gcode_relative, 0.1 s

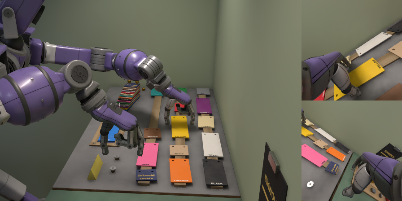R 427 -377 123, 0 0 -100, 98 -21 0, 48, tips 15 4 125, 15 90 126, 6 44 74, -10 40 66. L 655 -16 31, 2 -1 -100, -99 17 -2, 49, tips 15 -3 124, 15 -90 126, 6 -44 74, -10 -41 66. Base. Camera 387 -1182 558, 13 93 -35, 99 -14 0

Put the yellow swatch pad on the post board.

T1 G91 G1 X0.0 Y0.0 Z0.0 A0.0 B0.0 C0.0 S48.5
T2 G91 G1 X0.2 Y-0.1 Z-3.0 A0.0 B0.0 C0.0 S43.1
